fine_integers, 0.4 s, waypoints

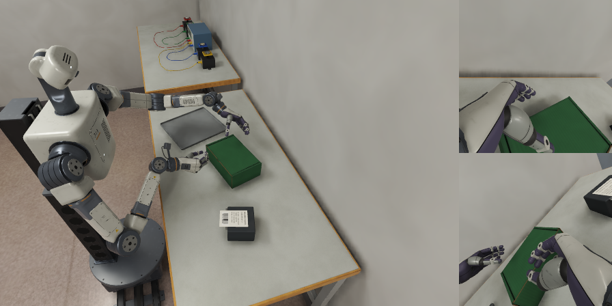R 514 58 950, 54 81 -24, 81 -57 -10, 9, tips 15 35 124, 23 59 125, 6 59 125, -10 40 66, -22 39 60. L 694 191 954, 7 -78 -62, -98 -16 9, 96, tips 15 9 124, 20 -102 125, 4 -103 125, -13 -103 121, -28 -103 103. Base. Camera 538 -845 1807, 8 72 -69, 99 -11 0
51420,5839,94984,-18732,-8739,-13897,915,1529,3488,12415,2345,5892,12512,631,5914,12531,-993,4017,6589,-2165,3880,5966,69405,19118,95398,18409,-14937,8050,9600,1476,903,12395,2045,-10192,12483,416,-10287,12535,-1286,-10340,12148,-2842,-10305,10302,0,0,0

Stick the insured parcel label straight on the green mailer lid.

51774,-639,92480,-19297,-11973,-15392,2421,1535,2733,12413,2348,6670,12518,629,6658,12536,-999,4020,6597,-2145,3880,5974,74329,15316,95759,21798,-12844,5571,5895,1490,-905,12491,2126,-7940,12557,419,-8154,12534,-1283,-8205,12145,-2753,-8901,10907,-2,3,1
